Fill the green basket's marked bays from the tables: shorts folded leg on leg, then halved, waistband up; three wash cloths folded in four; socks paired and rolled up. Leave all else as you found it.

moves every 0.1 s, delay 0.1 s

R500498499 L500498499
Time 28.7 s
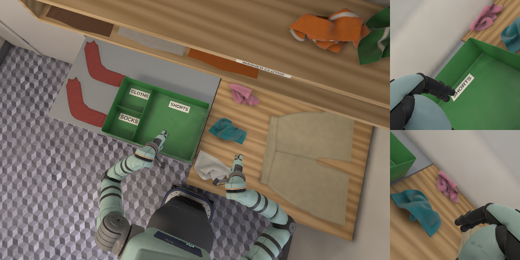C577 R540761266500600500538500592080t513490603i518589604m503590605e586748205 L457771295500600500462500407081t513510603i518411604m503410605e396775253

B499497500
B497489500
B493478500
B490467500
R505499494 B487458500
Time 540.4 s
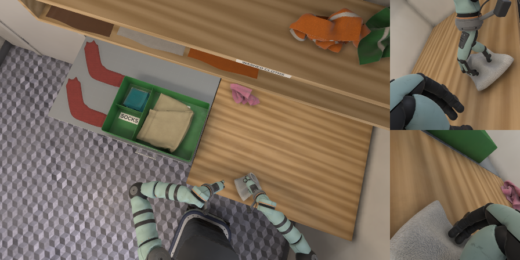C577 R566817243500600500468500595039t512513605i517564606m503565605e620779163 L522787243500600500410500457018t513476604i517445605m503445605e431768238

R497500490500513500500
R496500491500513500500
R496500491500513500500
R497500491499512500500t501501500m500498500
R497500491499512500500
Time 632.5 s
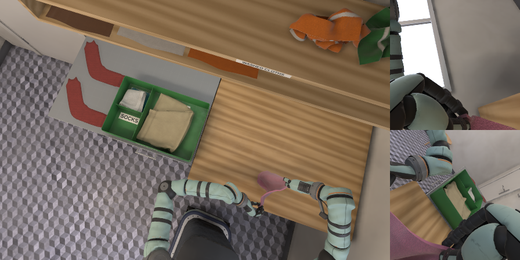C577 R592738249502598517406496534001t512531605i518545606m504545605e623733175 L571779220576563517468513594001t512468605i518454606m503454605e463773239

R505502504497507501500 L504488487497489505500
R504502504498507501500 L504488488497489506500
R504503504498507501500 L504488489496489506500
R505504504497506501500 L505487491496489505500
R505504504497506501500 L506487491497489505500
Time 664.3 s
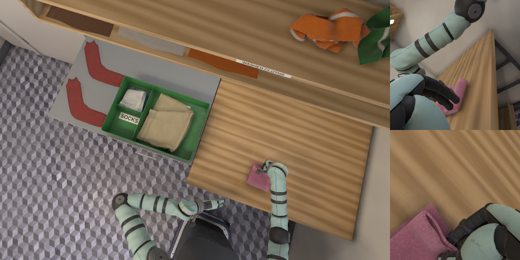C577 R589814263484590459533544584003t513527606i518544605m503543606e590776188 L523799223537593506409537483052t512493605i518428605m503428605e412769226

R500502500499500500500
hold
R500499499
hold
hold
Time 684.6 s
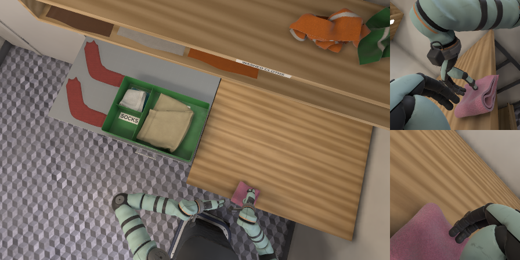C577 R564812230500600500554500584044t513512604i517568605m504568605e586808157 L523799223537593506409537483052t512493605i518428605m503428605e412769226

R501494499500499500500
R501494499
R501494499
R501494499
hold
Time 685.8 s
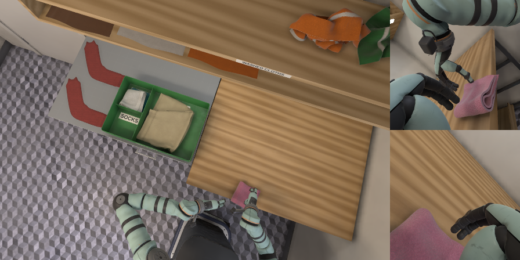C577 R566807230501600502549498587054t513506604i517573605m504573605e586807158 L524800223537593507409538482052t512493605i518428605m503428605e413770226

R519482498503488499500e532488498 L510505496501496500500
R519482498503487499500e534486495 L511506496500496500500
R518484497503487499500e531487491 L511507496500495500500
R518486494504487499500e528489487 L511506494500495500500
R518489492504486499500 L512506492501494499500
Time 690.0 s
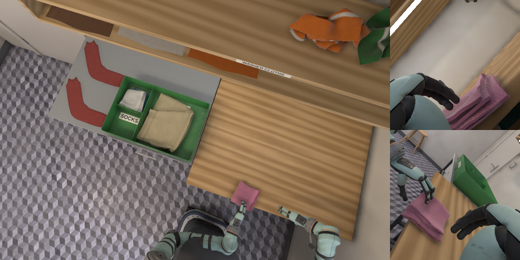C577 R605790211485598510419482556054t513506604i517573605m504573605e628785132 L557819216525574562472567431052t512493605i518428605m503428605e465818175

L501500504500502500500e500500510
L501500505500502500500
L501499505500502500500
L501499505500502500500
L502498506
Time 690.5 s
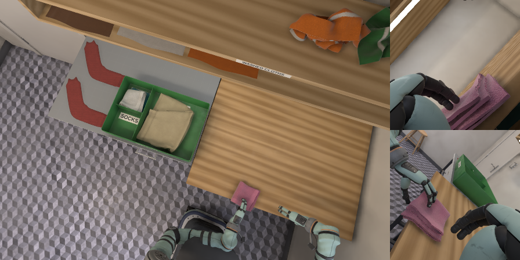C577 R605790211485598510419482556054t513506604i517573605m504573605e628785132 L558820219528575561469567432052t512493605i518428605m503428605e465817180

L502498507500501499500
L502498506500502499500
L502499505
L501499504500501500500
L500498502
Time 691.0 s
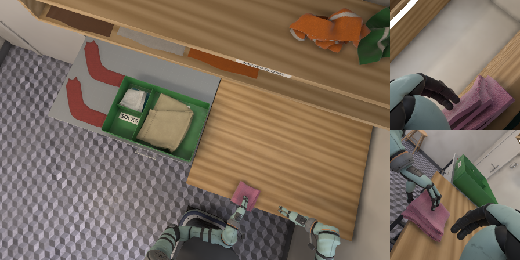C577 R605790211485598510419482556054t513506604i517573605m504573605e628785132 L560820222530574560467567433052t512493605i518428605m503428605e465817183

L499496501500501500500
L499494500
L499492499
L499492499
L499493500
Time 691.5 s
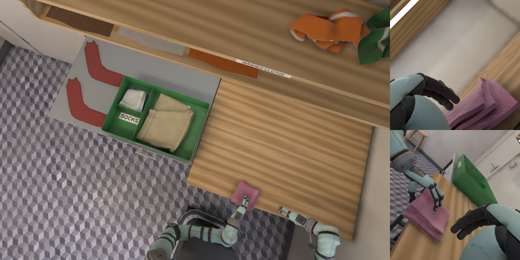C577 R605790211485598510419482556054t513506604i517573605m504573605e628785132 L560818223530575559466567434052t512493605i518428605m503428605e466817184

L499493500
L499493499
L499494499
hold
hold
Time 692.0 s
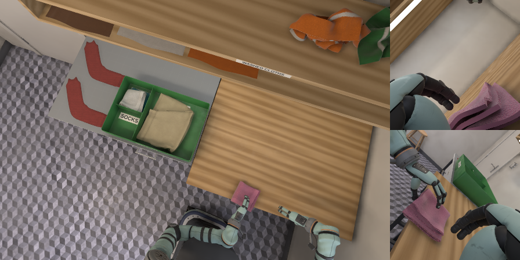C577 R605790211485598510419482556054t513506604i517573605m504573605e628785132 L561815223530575559466567433052t512493605i518428605m503428605e466817183

hold
Lt500495500i500505500m500506500
Lt500490500i500511500m500511500
Lt500489500i500512500m500512500
Lt500489500i500512500m500512500
Lt500489500i500511500m500511500
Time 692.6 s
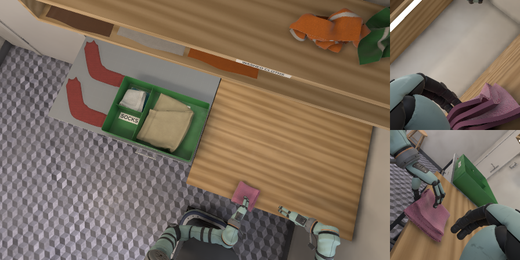C577 R605790211485598510419482556054t513506604i517573605m504573605e628785132 L561815223530574559466567434032t512484605i518439605m504439605e466817183

Lt500493500i500506500m500506500
Lt500495500i500505500m500504500
Lt501494498i500505499m500503499
Lt502484494i500512496m500507497
Lt502478491i499515494m500509496
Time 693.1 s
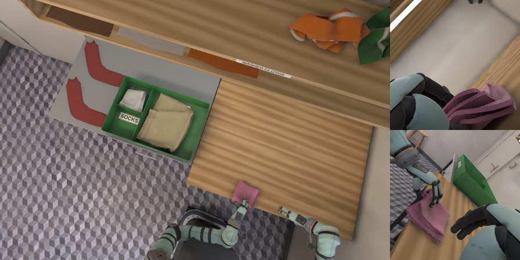C577 R605790211485598510419482556054t513506604i517573605m504573605e628785132 L561815223530575559466567434014t513475605i518448606m504448605e466817183

Lt502484494i499511496m500506498
Lt502487496i499509497m500504499
Lt502489497i500508498
Lt501491497i500506498m500503499
Lt501494498i500505498
L499498500t501496499i500503499m500502500
L499491502t501497500e504498504
L500482504499499500500t500498500i500502500m500501500e508497504
L500477506499498501500t500498500e512497502
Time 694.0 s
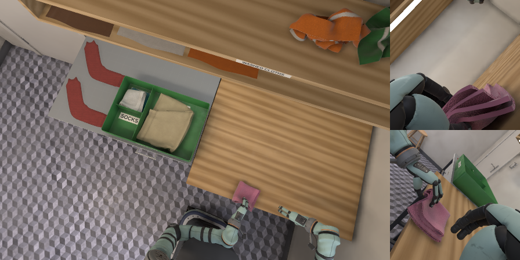C577 R605790211485598510419482556054t513506604i517573605m504573605e628785132 L561814223530575559466567434010t513473604i517450605m503451605e467816184

L500474507499498501500e514497502
L499473508498498501500e515497502
L498473510498498501500e515495506
L497472512498498501500e513492515
L495472513497498501500e512490522
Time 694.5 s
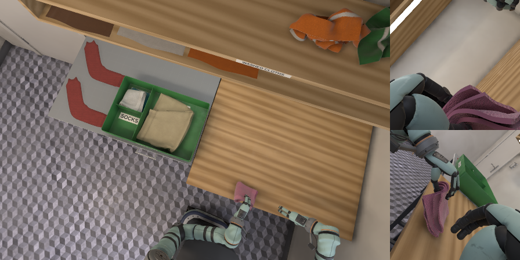C577 R605790211485598510419482556054t513506604i517573605m504573605e628785132 L561801228526577558467563430011t512474605i518450606m503450605e474815186

L493472514497498501500t500498500e511489525
L492473515497498501500e510490522
L491474516497499501500e510491515
L489476517498499501500e507492513
L487478518499499501500m500502500e503491519
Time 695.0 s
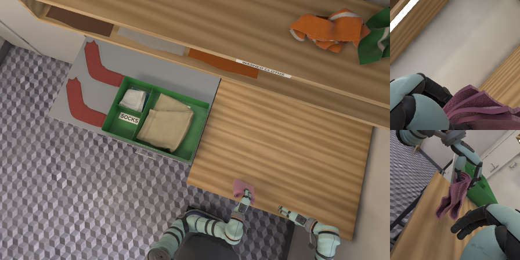C577 R605790211485598510419482556054t513506604i517573605m504573605e628785132 L557787236523581553468558425011t512474605i518451606m503450605e480809196

L486480519499499500500e500491519
L484481521499499500500e497491520
L482481521t500496499e492488526
L480482522499499500500e487485530
L478482523499498500500e484483531
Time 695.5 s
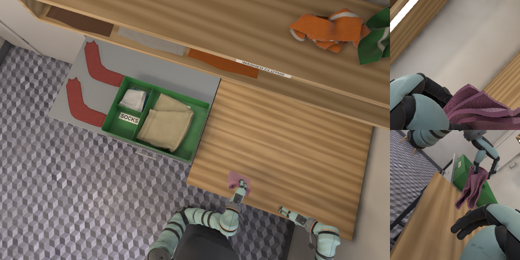C577 R605790211485598510419482556054t513506604i517573605m504573605e628785132 L551777246522583552468556423011t512475605i518451606m503451606e479804208

L478483523e482483529
L477484523499499501500e483487522
L476486523e486491515
L477487522499499500500e486493511
L477488521e486493510
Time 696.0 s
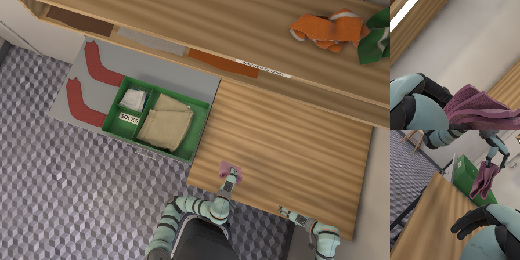C577 R605790211485598510419482556054t513506604i517573605m504573605e628785131 L538768261520584550469554422011t512474605i518451606m503451606e470797221

L477489520e484493510
L476490519500499501500e483494509
L476490519e482493509
L477491519
L477492518
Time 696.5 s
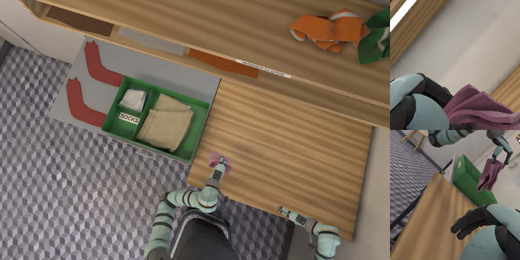C577 R605790211485598510419482556054t513506604i517573605m504573605e628785131 L527763271519585550470553421011t512474605i518451606m503451606e461793226

L476492518
L476493518500499500500
L477494516
L477494515
L477494515e479493503
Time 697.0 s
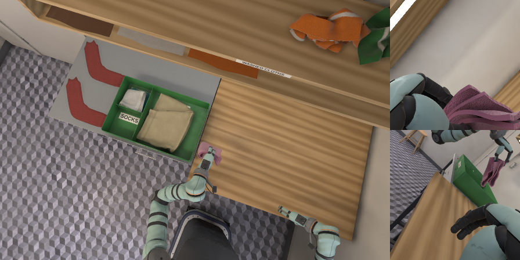C577 R605790211485598510419482556054t513506604i517573605m504573605e628785131 L513759283518585550470553420011t512474605i518451606m503451606e451790229

L478495515
L479496514501499499500
L480497513
L486497508
L494498502
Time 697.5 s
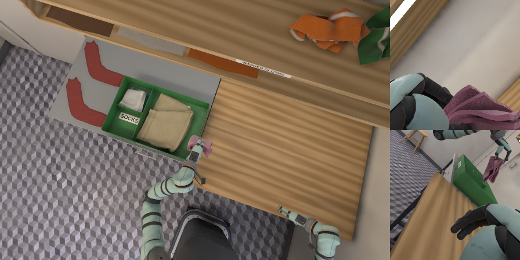C577 R605790211485598510419482556054t513506604i517573605m504573605e628785131 L501758292518584550471553421011t512474605i518451606m503451606e441787229

hold
hold
hold
L499498499
hold
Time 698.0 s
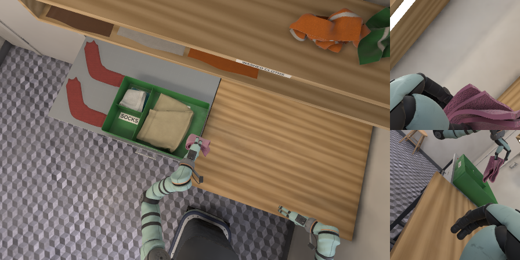C577 R605790211485598510419482556054t513506604i517573605m504573605e628785131 L500758292518584550471554421011t512474605i518451606m503451606e440787229

hold
hold
hold
B500502500
B502508500
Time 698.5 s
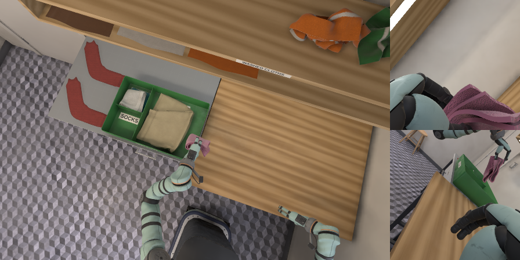C577 R605790211486598510419482556054t513506604i517573605m504573605e628785131 L500758292518584550471554421011t512474605i518451606m503451606e440787229

L498499499499500500500 B505516500
B508525500
L496500502 B510533500
B512541501
R498498500500500499500 B514547501
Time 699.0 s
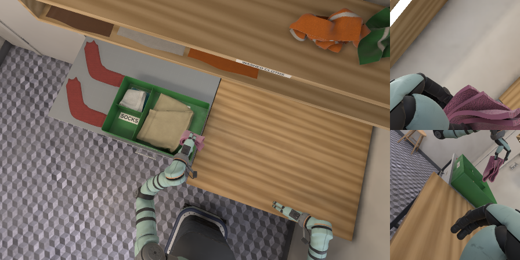C577 R597790218485598510419482556054t513506604i517573605m504573605e620785139 L491757299518585550471553420011t512474605i518451606m503451606e431787236

B516552500
B517557500
L499499500 B518561501
B519564501
B520565501
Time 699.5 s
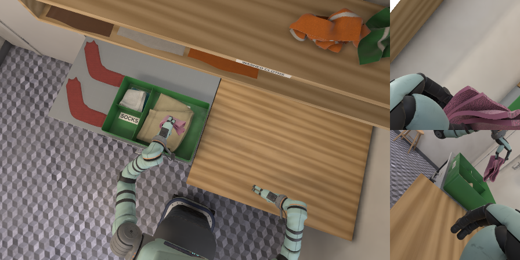C577 R572790238486598510419483556054t513506604i517573605m504573605e595785159 L467757319518585550471553420011t512474605i518451606m503451606e407787256

B520565501
B519563501
B518561500
B517558500
B516554501
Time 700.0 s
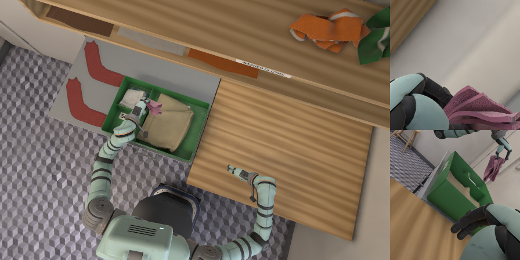C577 R543790262486599510419483556054t513506604i517573605m504573605e566785183 L437758343518585550472553420011t512474605i518451606m503451606e378787279

R500499498 B515549501
B513543500
B511535500
B508527501
B506520501
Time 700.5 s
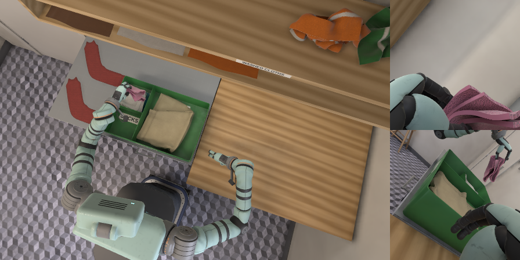C577 R521790279486599510419483556054t513506604i517573605m504573605e545785200 L415758360518585550472553420011t512474605i518451606m503451606e357787296

B503512500
hold
hold
hold
hold
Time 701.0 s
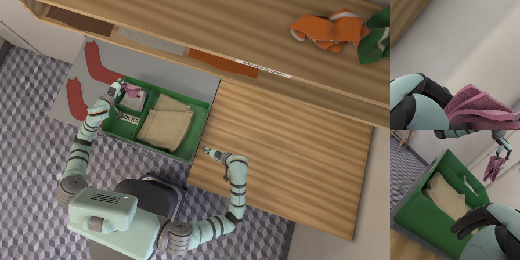C577 R516790283486599510419483556054t513506604i517573605m504573605e541785203 L411757363518585550472553420011t512474605i518451606m503451606e352787300

hold
hold
hold
hold
hold
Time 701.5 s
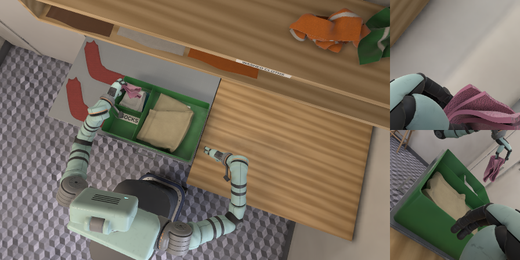C577 R517790283486599510419483556054t513506604i517573605m504573605e541785203 L411758363518585550472553420011t512474605i518451606m503451606e352787300

hold
hold
L500502503
L500506508
L501507509501500500500
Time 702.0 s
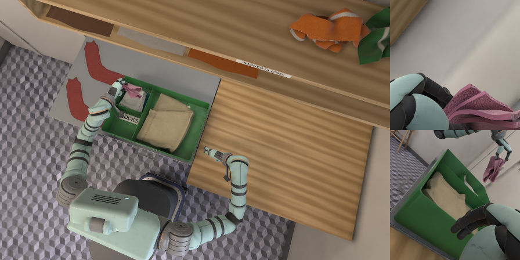C577 R517790282486599510419483556054t513506604i517573605m504573605e541785203 L411759365518585550472553420011t512474605i518451606m503451606e352787300

L501508509
L501509509
L501510509501500500500
L502511508
L503512508501499499500
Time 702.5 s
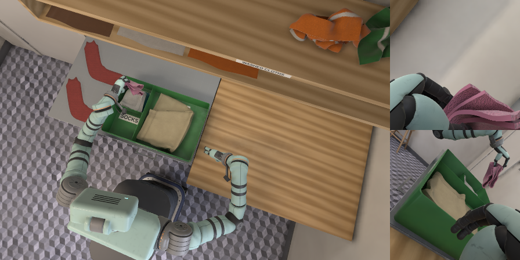C577 R517790283486599510419483556054t513506604i517573605m504573605e541785203 L412765370518584551472554421011t512474605i518451606m503451606e351788298

L503512508
L504512507
L504513507
L502514507500499500500
L501514505
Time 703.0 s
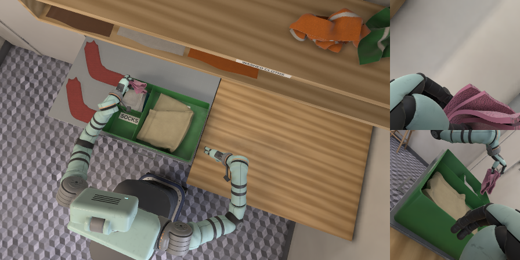C577 R517790283486599510419483556054t513506604i517573605m504573605e541785203 L415773375518584552473554421011t512474605i518451606m503451606e352791297

L501514502
L500514501
L500513499
L499513498
L499512498
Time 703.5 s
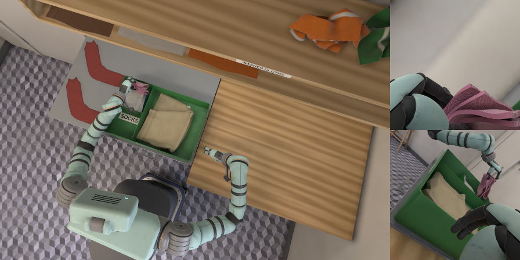C577 R517790283486599510419483556054t513506604i517573605m504573605e541785203 L415781376517584552473554420011t512474605i518451606m503451606e352794294

L498511496499499500500
L497508494
L497503495499500500500
hold
L499499499
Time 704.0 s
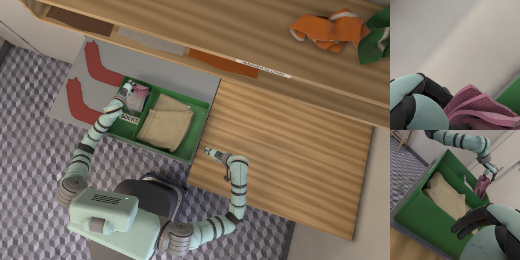C577 R517790283486599510419483556054t513506604i517573605m504573605e541785203 L414786375517585551474553420011t512474605i518451606m503451606e351796291

hold
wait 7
L499501498
L498503496
L498504495499501500500
L497504495
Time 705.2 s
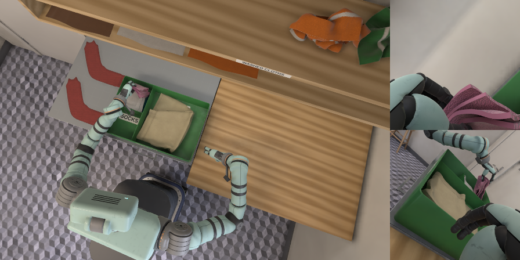C577 R517790283486599510419483556054t513506604i517573605m504573605e541785203 L414788374517585550474553419011t512474605i518451606m503451606e350797290

L497505495
L497505494500501501500
L497505494499501501500
L497505494
L497506494
